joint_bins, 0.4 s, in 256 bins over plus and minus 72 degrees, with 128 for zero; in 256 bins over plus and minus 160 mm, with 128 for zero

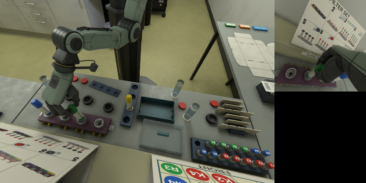R joints 80 26 90 2 -78 -1, 218 -648 158, 1 -1 -100, 20 -98 1, 19, tips 19 36 148, 31 73 150, 8 74 149, -13 52 67. Torso joints 755. Base. Camera 572 -648 622, -38 43 -82, 73 68 2

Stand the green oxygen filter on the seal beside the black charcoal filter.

128 126 126 128 132 128 8 128 128 128 128 128 128 128 128 128 128 128 128 128 128 128 128
